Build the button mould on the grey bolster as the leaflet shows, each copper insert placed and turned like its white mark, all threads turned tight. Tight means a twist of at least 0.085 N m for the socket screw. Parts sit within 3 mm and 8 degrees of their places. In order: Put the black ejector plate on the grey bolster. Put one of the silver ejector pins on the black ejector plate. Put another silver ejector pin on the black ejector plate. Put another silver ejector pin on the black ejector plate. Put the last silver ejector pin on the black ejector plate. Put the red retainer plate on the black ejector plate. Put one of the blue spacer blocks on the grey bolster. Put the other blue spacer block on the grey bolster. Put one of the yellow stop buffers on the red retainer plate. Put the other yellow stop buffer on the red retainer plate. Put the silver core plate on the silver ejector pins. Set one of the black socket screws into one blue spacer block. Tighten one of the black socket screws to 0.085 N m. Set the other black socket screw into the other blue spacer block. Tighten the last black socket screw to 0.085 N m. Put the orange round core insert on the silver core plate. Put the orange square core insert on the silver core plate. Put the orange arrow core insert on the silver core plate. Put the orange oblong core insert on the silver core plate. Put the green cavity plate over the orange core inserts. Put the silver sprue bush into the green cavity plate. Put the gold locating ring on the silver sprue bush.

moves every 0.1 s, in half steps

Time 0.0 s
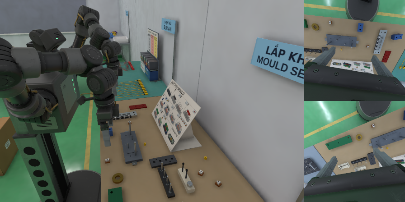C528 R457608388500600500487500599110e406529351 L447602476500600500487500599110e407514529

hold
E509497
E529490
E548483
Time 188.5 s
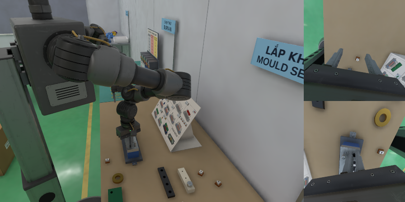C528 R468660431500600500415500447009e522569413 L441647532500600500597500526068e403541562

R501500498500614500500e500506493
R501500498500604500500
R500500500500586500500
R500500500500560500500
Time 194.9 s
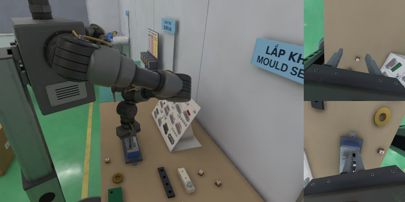C528 R468660431500600501414500449009e522570412 L441647532500600500597500526068e403540562

R501500498500614500500e499488512
R501500498500612500500
R501500498499596502500
R501498498499574502500
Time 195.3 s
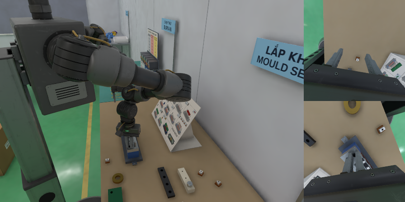C528 R468660431500600500402500520009e522570412 L441647532500600500597500526068e403540562

R501498498500542500500
hold
hold
hold
R500498500500500500510
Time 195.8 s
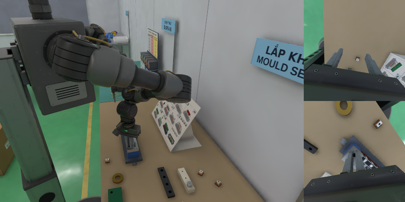C528 R468660431500600500405500532009e522571411 L441647532500600500597500526068e403540562

R500498500500500500508
hold
hold
R498500499500484500500
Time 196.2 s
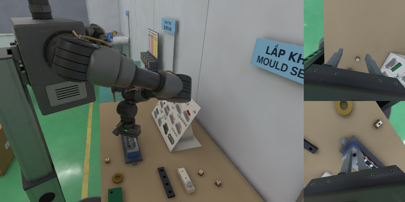C528 R468660431500600500405500531017e522570411 L441647532500600500597500526068e403540562

R498500499500458500500e499492509
R500500500500430500500
R500500500500406500500
R500500500500392500500
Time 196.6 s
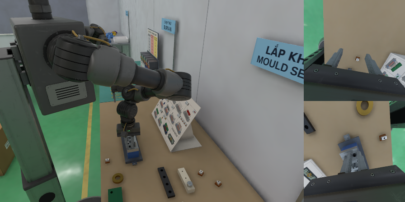C528 R468660431500600500403500477017e522569413 L441647532500600500597500526068e403540562

R500500500500388500500e498484516
R500500500500386500500
R500500500500386500500
R498500499500386500500
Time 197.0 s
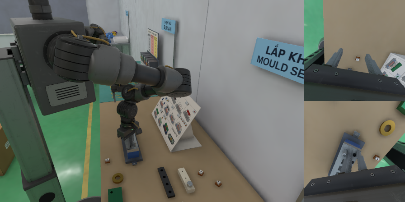C528 R468660431500600500451500413017e522566415 L441647532500600500597500526068e403541562

R501500498501384498500e497484515
R500498500501386498500
R500498500500384500500
R498500499500386500500
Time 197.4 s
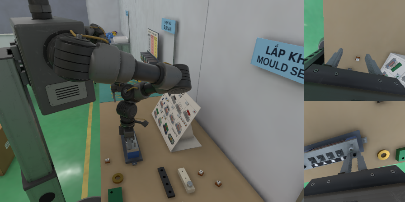C528 R468660431500600500532500405017e522563418 L441647532500600500597500526068e403540562

R501500498500386500500
R500500500500386500500e500504497
R500500500500386500500
R500500500500388500500
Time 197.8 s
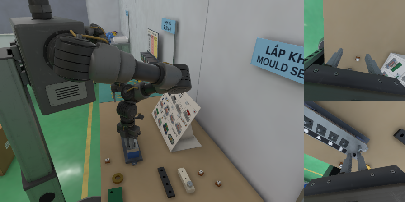C528 R468660431500600500591500458017e522563418 L441647532500600500597500526068e403540562

R500500500500386500500e500496503
R500500500500386500500e502506494
R500500500500386500500
R500500500500386500500
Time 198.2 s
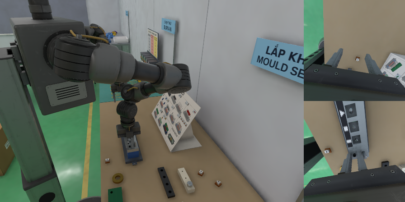C528 R468660431500600500592500539017e522563418 L441647532500600500597500526068e403540562

R500500500500386500500
R500498500500386500500e501508491
R500498500500386500500
R501500498500396500500
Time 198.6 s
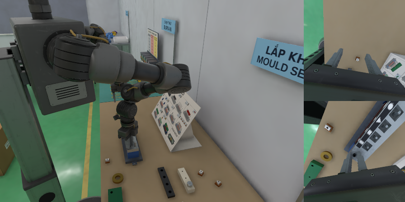C528 R468660431500600500534500594017e522563418 L441647532500600500597500526068e403540562

R501500498500414500500
R500500500500442500483
R499500502500472500500
hold
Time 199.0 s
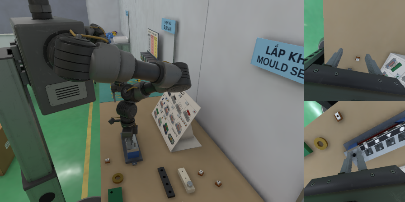C528 R468660431500600500500500600017e521562419 L441647532500600500597500526068e403540562

hold
hold
hold
hold
hold
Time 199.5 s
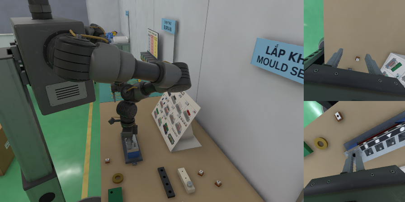C528 R468660431500600500500500600009e521562419 L441647532500600500597500526068e403540562

R500500500500516500500
R500500500500542500500
R500500500500570500500
R500500500502594501500
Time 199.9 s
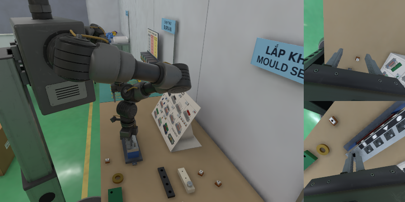C528 R468660431500600500528500596009e522563418 L441647532500600500597500526068e403540562

R500500500502608501500
R500500500500612500500e501510491
R500500500500614500500
R500500500500614500500
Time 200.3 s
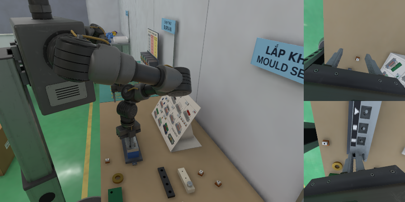C528 R468660431500600500588500547009e522566416 L441647532500600500597500526068e403540562

R500500500500614500500
R500500500500614500500
R500500500500614500500e499508494
R500500500500612500500
